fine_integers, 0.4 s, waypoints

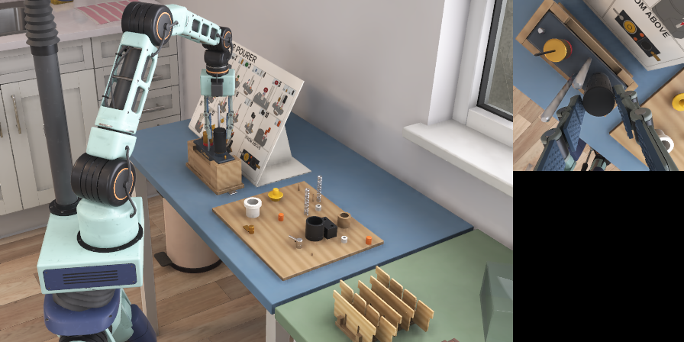R 320 461 167, 0 1 -100, 99 -14 0, 41. Base. Camera 188 -1323 1001, 12 87 -48, 99 -13 1
32013,46095,16734,-23640,-20620,-135,4144,0,0,0

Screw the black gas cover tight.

32524,46133,16752,-13734,-28184,-116,4146,3,1,0
